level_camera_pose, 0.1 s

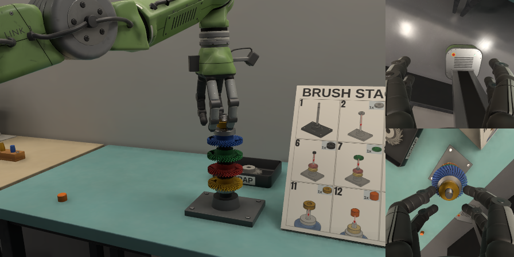R 43 156 732, 0 100 0, 24 0 -97, 44, tips 19 -30 147, 18 30 146, -18 30 146, -18 -30 147. L -663 194 651, 0 100 0, 99 0 -11, 126, tips 18 74 147, 18 -74 147, -18 -74 147, -18 74 147. Base. Camera 360, -1 23 97, 100 4 0
R511539433500600500524500403044t500500500i500500500m500500500r500500500 L334548413500600500599500489126t500500500i500500500m500500500r500500500 B500500500

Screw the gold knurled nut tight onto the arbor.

R512539431499600500569501427040t500503500i500497500m500498500r500503500
